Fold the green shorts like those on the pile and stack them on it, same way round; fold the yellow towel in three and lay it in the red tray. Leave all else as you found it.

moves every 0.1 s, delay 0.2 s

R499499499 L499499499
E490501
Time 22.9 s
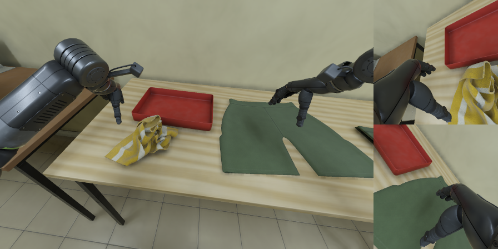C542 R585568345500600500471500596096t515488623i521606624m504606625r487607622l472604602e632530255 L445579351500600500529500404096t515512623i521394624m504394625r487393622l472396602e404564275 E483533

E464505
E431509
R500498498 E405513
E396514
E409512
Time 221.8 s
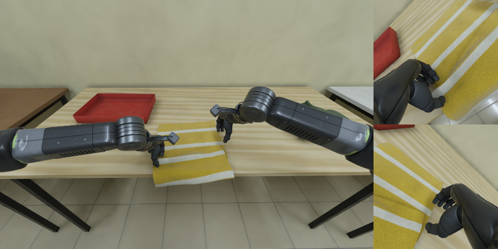C538 R536597355495600499485500599047t515516625i521578626m504579626r487579622l473581609e608558288 L474612337504599490492490401037t515479624i521427625m504428625r487428622l472426609e397553287 E500529

L500499501501500499500t500496500i500504500l500503500
L500500501502500499500i500504500m500505500r500504500l500504500
L500500501t500497500i500504500m500505500
L500499501501500500500t500496500i500504500m500505500r500504500l500505500
L500499502501500500500i500504500m500505500
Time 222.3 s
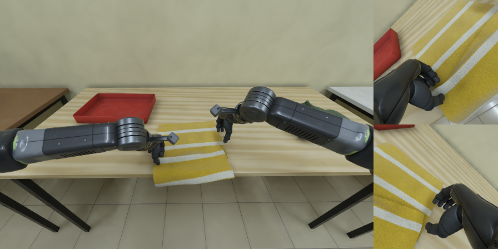C538 R536597355495600499485500599047t515516625i521578626m504579626r487579622l473581609e608558288 L474612338505600492492493401026t515474624i521432625m504433625r487434622l472432609e396554287 E500529

L501499502502500500500t500496500i500504500m500505500r500505500l500505500
L501499502t499496500i500504500
L500499501501500500500t499496500i500505500m500504500r500504500l500504500
L500499501501500500500t500496500i500505500
L500499501t500495500i500505500m500505500r500505500l500505500
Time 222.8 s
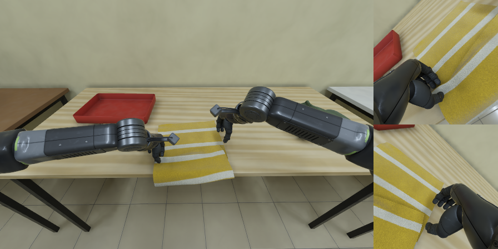C538 R536597355495600499485500599047t515516625i521578626m504579626r487579622l473581609e608558288 L474612339505600495492495400014t515469624i521439625m504441625r487441622l472438609e397554287 E500529

L500499501501500500500t500495500i500505500m500505500r500506500l500506500e501497501
L500499502502500500500t500495500i500505500m500506500r500506499l500506500
Lt500495500i500505500m500506500r500506499l501506500
Lt500494500i500506500m500506500r500506500l501506500
Lt500492499i500507499m500506499
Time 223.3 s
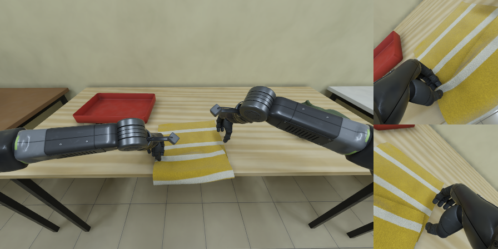C538 R536597355495600499485500599047t515516625i521578626m504579626r487579622l473581609e608558287 L474612340505600496492497400004t515464625i521445626m504446626r487447622l472445610e397553287 E500529

Lt500494499i500505499m500503499
Lt501488496i500506498m500505497
Lt501483495i499508497m501506497
Lt501481494i499509497m501507497
hold
hold
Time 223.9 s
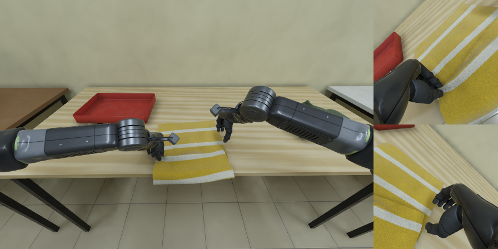C538 R536597355495600499485500599047t515516625i521578626m504579626r487579622l473581609e608558287 L474612340505600497492497400000t515464626i521448626m504449627r487453622l473451610e397553287 E500529

hold
L500497499
L500495499
L500490500
L500486501501500500500
L500482502
L500481501502500500500
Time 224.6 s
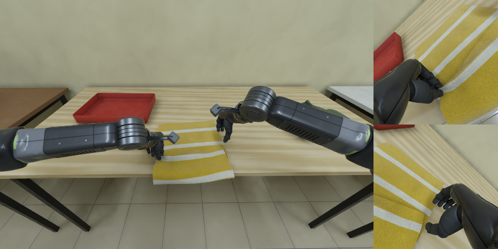C538 R536597355495600499485500599047t515516625i521578626m504579626r487579622l473581609e608558287 L474610340505600497492497400000t515464626i521449626m504450627r487453622l473451610e397552287 E500529

L500482501
L500484501
L499488501
L500492500501500500500
L500495499
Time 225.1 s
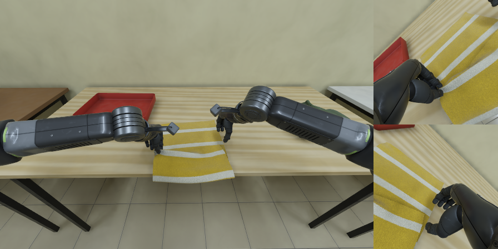C538 R536597355495600499485500599047t515516625i521578626m504579626r487579622l473581609e608558287 L474602341505600499492499400000t515464626i521448626m504450627r487453622l473451610e397549287 E500529

L500497499
hold
hold
L500499500501500499500
L500500502502500499500
L499501504505500500500
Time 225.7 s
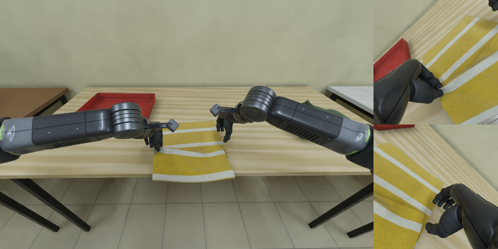C538 R536597355495600499485500599047t515516625i521578626m504579626r487579622l473581609e608558287 L474600342505600500492501400000t515464626i521448626m504450627r487453622l473451610e396548286 E500529

L499501505508499500500e498502499
L500502506510499499500e498503499
L500503508511499499500
L500504508512500499500
L499505508512500499500
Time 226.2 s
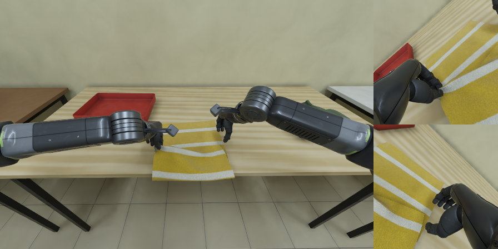C538 R536597355495600499485500599047t515516625i521578626m504579626r487579622l473581609e608558287 L474601345506599512493512401000t515464626i521448626m504449627r487453622l473451610e396549286 E500529

L499505507511499499500
L500506507511499499500
L500507508511500499500
L500509507510500499500
L499509505509499499500t501482494
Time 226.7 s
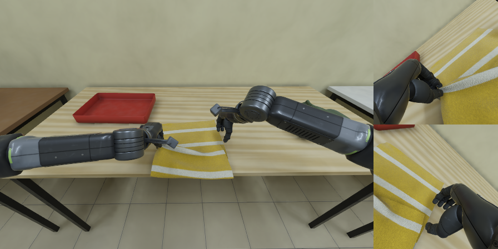C538 R536596355495600499485500599047t515516625i521578626m504579626r487579622l473581609e608558287 L474604350507595531494531405000t515464626i521448626m504449627r487453622l473451610e395555286 E500529

L500509502509499499500
L500509498
L500508494e500505499
L500506492499500500500e501500500
L500506490497500500500
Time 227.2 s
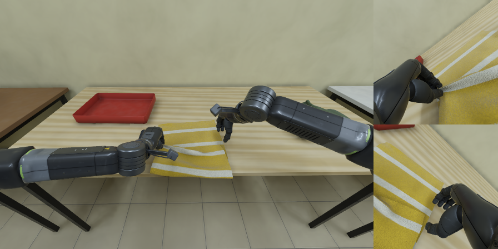C538 R536597355495600499485500599047t515516625i521578626m504579626r487579622l473581609e608558287 L474608352508590543496543410000t515463626i521448626m504449627r487453622l473451610e395562285 E500529

L500506490494500500500
L500504492493501501500
L500501494495501501500
L500500495497500500500
L500499497498500500500
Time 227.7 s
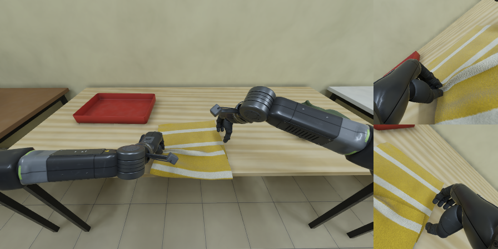C538 R536597355495600499485500599047t515516625i521578626m504579626r487579622l473581609e608558287 L474612348507593536495536407000t515463626i521448626m504449627r487453622l473451610e394562285 E500529

hold
hold
hold
L500499499499500500500t502472489i499515494m501510495
L500499499498500500500t503465484i498518492m501512493
L500499500496500500500t502473489i498513495m500507495r500497500l499497500
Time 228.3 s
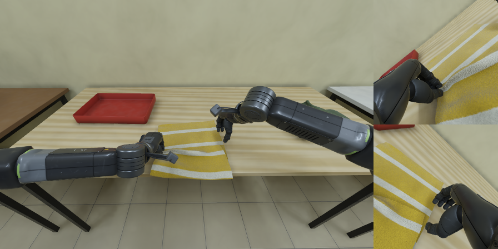C538 R536597355495600499485500599047t515516625i521578626m504579626r487579622l473581609e608558288 L474612347507594533495534406000t516463626i522449626m504449627r487453622l473451610e394561285 E500529

L500499501495500501500t499485495i497506497m499503497r500496500l499496500
L500499502493500501500t499501498i498492500m499494498r500492500l499491500
L500499502492500501500t499496499i498499500m500499499r500496500l500496500
L500498502491501501500t499501498i498494498m501493499r500493500l500494500
L500498501492501500500t499500500i499498498m501496500r500497500
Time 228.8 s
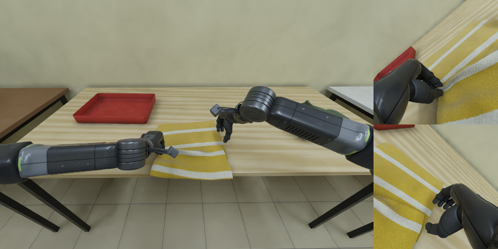C538 R536597355495600499485500599047t515516625i521578626m504579626r487579622l473581609e608558288 L474612348506597525494525403001t515463625i522446627m504447625r487448622l472445609e395559286 E500529

L500498501493500500500t500507499i499491497m501490499r500492500l500494500
L500498501493500501500t500504500i500496499m500496500r500497500l500496500e504492503
L500498502494500501500t500508500i500493501m500494500r500492500l500493500
L500499501494501501500i501497502r500495500l500494500
L500499501494500500500t500509500i500493501m500492500r500490500l500491500
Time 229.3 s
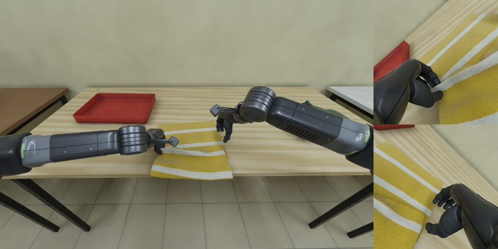C538 R536597355495600499485500599047t515516625i521578626m504579626r487579622l473581609e608558288 L474612348506599512493512401013t515466624i520438624m504438625r487440622l472439609e397556287 E500529

L500498501494500500500t500503500i500498500m500497500r500497500l500496500
L500498501495500500500t500507500i500494500m500493500r500493500l500493500
L500497501t500502500i500498500m500498500r500498500l500498500
L500496500498500500500t500507500i500493500m500493500r500493500l500493500
L500494499498500501500t500502500i500498500m500498500r500498500l500498500
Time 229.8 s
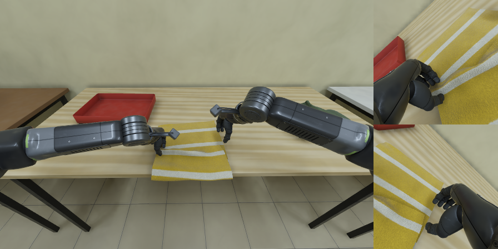C538 R536597355495600499485500599047t515516625i521578626m504579626r487579622l473581609e608558287 L474612349505600502493502400029t515475624i521431625m504431625r487430622l472429610e399554288 E500529

L499492499t500506500i500495500m500495500r500495500l500494500
L500490499t501502500i500498500m500498500r500498500l500498500
L500489500t501504500i500496500m500497500r500497500l500497500
L500489500i500498500
L499491499t500502500e500493500
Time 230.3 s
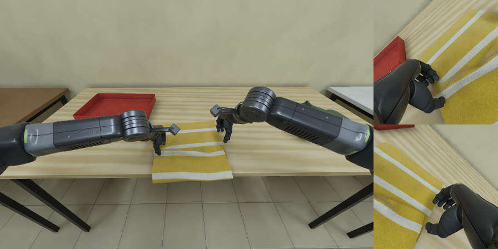C538 R536597355495600499485500599047t515516625i521578626m504579626r487579622l473581609e608558287 L474609349505600500493500400040t515481624i521426625m504425625r487425622l472423610e399553289 E500529

L499494499
L500496499
hold
hold
hold
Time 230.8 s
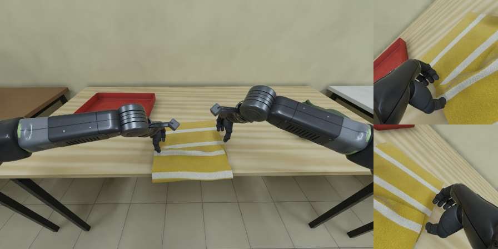C538 R536596355495600499485500599047t515516625i521578626m504579626r487579622l473581609e608558287 L474605349505600500493500400044t515483624i521424625m504424625r487424622l472422610e399549288 E500529

Lr500499500l500499500
L500500501t500501500i500499500m500498500r500498500l500498500
L500500502500498500500
L501501503500497500500t500503500i500497500m500497500r500498500l500498500
L501503503500497500500t500502500
L501506503500496499500t500503500i500497500m500498500r500498500l500498500
L500508503500496500500r500498500l500498500
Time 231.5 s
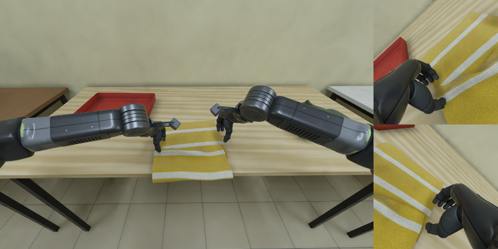C538 R536596355495600499485500599047t515516625i521578626m504579626r487579622l473581609e608558287 L475606350505600500495500400048t515484624i521422625m504421625r487421622l472420610e401550289 E500529

L500509503500496500500
L500512502
L500514500
L500512499
L499507499
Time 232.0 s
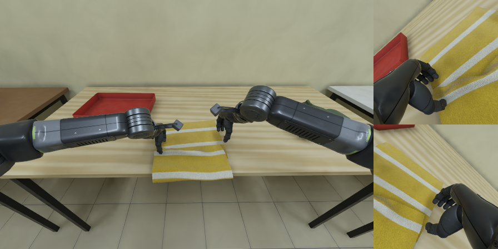C538 R536596355495600499485500599047t515516625i521578626m504579626r487579622l473581609e608558287 L475610352505600500501500400051t515486624i521420625m504420625r487420622l472418610e402552291 E500529

L499503499
L499502499
hold
hold
Lt500501501i500499500m500499501r500499500l500499500
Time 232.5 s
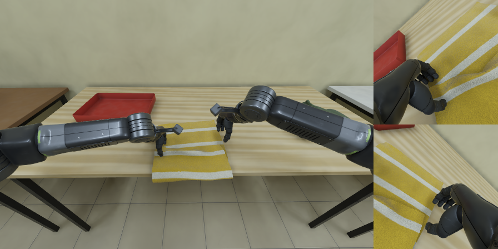C538 R536596355495600499485500599047t515516625i521578626m504579626r487579622l473581609e608558287 L475614352505600500501500400052t515487624i521420625m504420625r487419622l472417610e402554291 E500529

hold
L499501498t500504501i500497500m499496501r500497500l500497500
L499502497m499496500
L499502496t500508500i500495500m499493500r500495500l501496500
L499502495t500508499m500493499
L499502494t500511499i500496500m500493499r500496500l500497499
L500502494t500512499i500497500m501493499r500496500l500497499
L500502495t500512499i500496500m501494500r500496500l500496499
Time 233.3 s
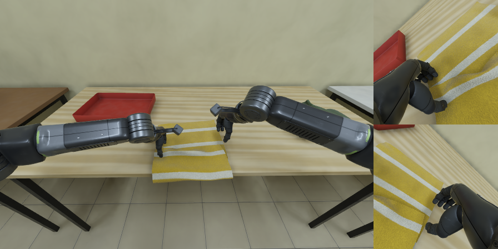C538 R536596355495600499485500599047t515516625i521578626m504579626r487579622l473581609e608558287 L475613351505600500501500400061t515490625i521414625m503413625r487414622l473412609e402554291 E500529

L500502495t501511499i500496500m501494500r500496500
L499501496t501510499m500495500l500496499
L499501496i500498500
Lt500506500m500498501
Lt500504500
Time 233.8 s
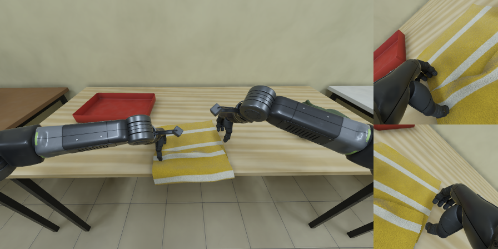C538 R536596355495600499485500599047t515516625i521578626m504579626r487579622l473581609e608558287 L475614350505600500501500400079t516501624i521409625m504405625r487409622l473408608e401554290 E500529

Lt500494501i500503500m500501501r500504500l500502501
Lt500482501i500508500m500505500l499503501
Lt501469499i499514500m500508500
Lt501466497i499515499m500510499r500502500
Lt501478497m500509499r500506500l500505500
Li500509499m500511500r500511500l500510500
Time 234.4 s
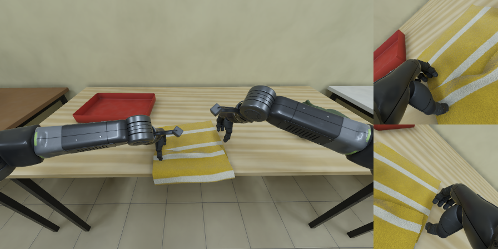C538 R536596355495600499485500599047t515516625i521578626m504579626r487579622l473581609e608558288 L475613349505600500501500400063t515491625i521417626m504409625r487412622l472411609e401554290 E500529

Lt499499500m500510500r500515500l500514500
Lt499503501l500511500
Lt499504501m500505500r500509500l500508500
Ll500505500
Lt499504501r500504500
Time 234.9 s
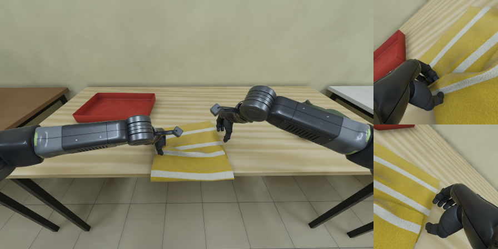C538 R536596355495600499485500599047t515516625i521578626m504579626r487579622l473581609e608558287 L475614349505600500501500400029t516471623i520430624m504424625r487427622l472425610e401554290 E500529

Lt499504501i501501501m500502500l500502500
Lt499504501
Lr500502500l500502500
Li500501500m500501500
Lm500501500r500502500l500502500
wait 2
